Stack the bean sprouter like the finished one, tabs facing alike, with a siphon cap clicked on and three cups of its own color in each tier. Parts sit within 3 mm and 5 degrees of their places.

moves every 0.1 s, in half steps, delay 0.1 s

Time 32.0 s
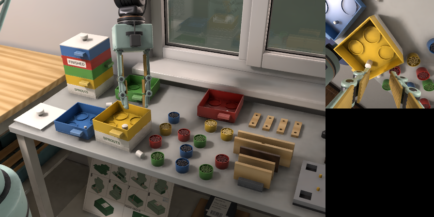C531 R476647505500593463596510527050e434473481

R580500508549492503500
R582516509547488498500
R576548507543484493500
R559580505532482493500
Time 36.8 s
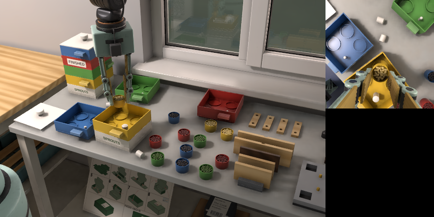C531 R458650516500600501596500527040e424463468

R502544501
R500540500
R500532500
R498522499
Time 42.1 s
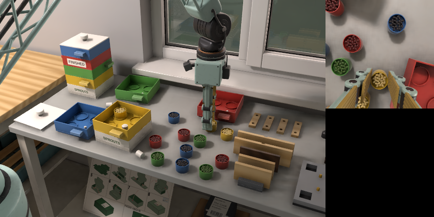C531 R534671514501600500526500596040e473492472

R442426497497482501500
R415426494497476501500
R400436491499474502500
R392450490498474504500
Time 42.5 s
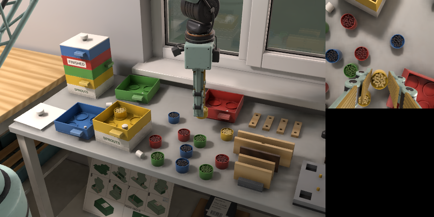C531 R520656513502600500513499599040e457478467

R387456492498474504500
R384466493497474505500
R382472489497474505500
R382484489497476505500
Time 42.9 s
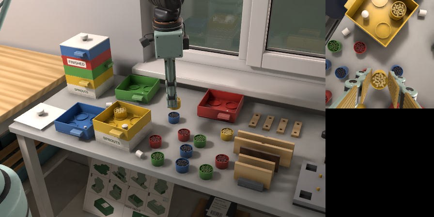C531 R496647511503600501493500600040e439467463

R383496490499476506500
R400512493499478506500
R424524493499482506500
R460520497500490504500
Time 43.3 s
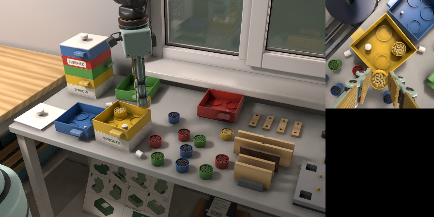C531 R473647509503600500477500597040e429463463

R487510499500496504500
hold
hold
hold
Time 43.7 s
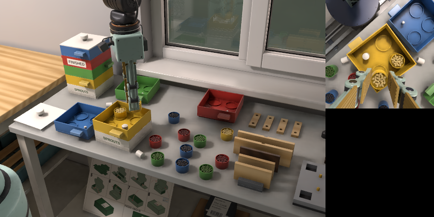C531 R470649509500600500474500596040e430463464

hold
R500516500
R500534500
R499544502
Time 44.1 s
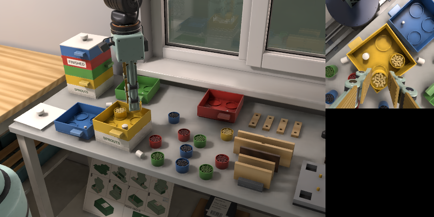C531 R470651509500600500474500596040e432465466

R500540500
R500532500
R500524500
R500514500
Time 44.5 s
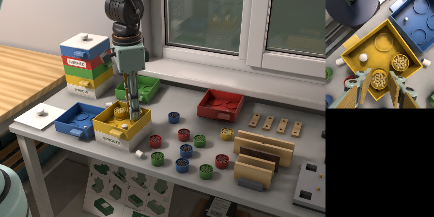C531 R470660509500600500474500596040e436469471

R500510500
hold
hold
hold
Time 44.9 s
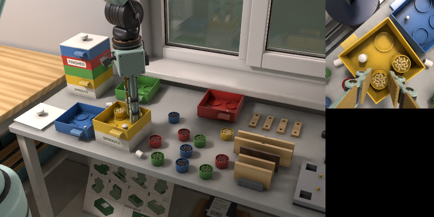C531 R470661509500600500474500596040e437469472

R500502500500500500510
R500502500500500500506
hold
R500500500
hold
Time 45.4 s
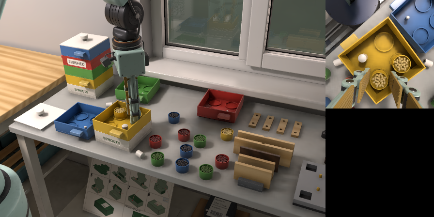C531 R470661509500600500474500596047e437470472

hold
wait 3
R500468500
R507440499500502500500
R543446493500508500500
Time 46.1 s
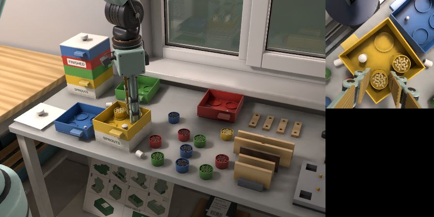C531 R470657509500600500474500596047e433466467

R586478491500516500503
R611498488499520502500
R617502486498522499500
R621512486499522497500
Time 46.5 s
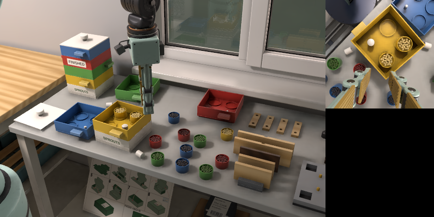C531 R488652507499600501485499599047e443469463

R619514485499522497500
R619518485499522497500
R617522486498522495500
R619524487498522495500
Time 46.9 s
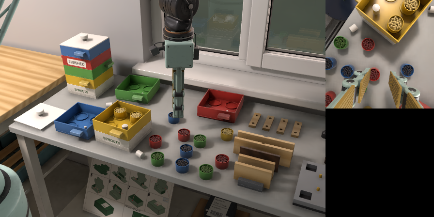C531 R513655504498600500502500600050e459477463

R617528486500522496500
R617534486500522496500
R610538487501520494500
R593542490499518493500
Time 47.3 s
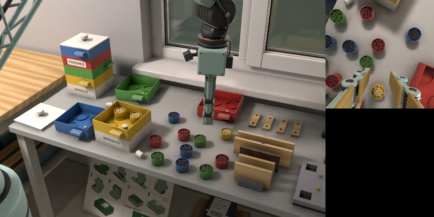C531 R538661501498600500518500598050e475488462

R570540491498516495500
R539526496
hold
R500500500501500494500
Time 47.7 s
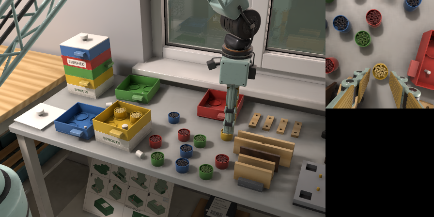C531 R550667500498600499526501596050e482494463

R500502500
hold
hold
hold
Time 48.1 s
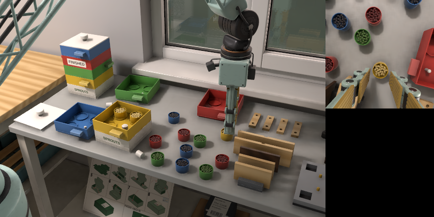C531 R550667500501600500526500596050e482494463

R500514500
R500524500502500501500
R500528500
R500522500
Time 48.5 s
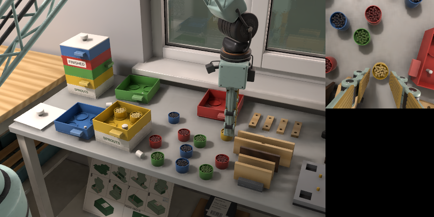C531 R550671500500600500526500596050e484496464

R499516502
R500508500
R500502500500500500500
R500502500500500500487
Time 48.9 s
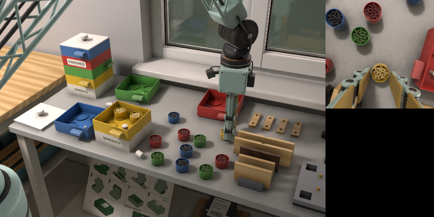C531 R550673500500600500526500596050e485497464

hold
hold
hold
hold
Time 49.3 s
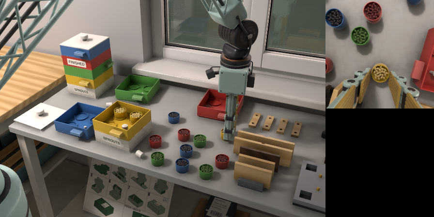C531 R550674500500600500526500596041e485497464

hold
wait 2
R500480500
R496458500500498500500
R462438502500492500500
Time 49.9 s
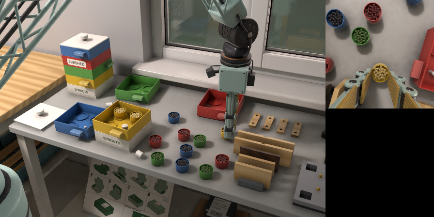C531 R550669500501600501526499597041e483495463

R426434503499486502500
R399436504497484501500
R386446504499482502500
R380458506498480504500
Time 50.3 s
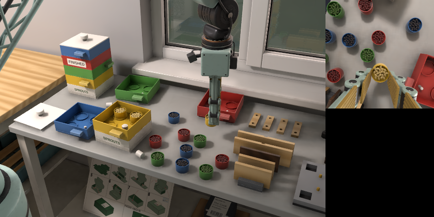C531 R530656501502600501515499599041e465480461

R377462505499480506500
R376468506499482506500
R374472506497482505500
R372476505497482505500
